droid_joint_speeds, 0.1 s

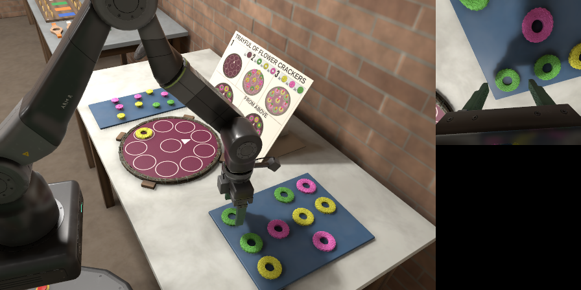R joints -1 48 89 0 43 1, 555 -60 51, 0 0 -100, 0 -100 0, 78. Torso joints 465. Base. Camera 331 -606 739, 23 74 -63, 96 -26 4

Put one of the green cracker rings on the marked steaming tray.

[0.00, 0.08, 0.01, 0.00, -0.09, 0.01, 0.29, -0.001, 0.000, 0.000, 0.00]
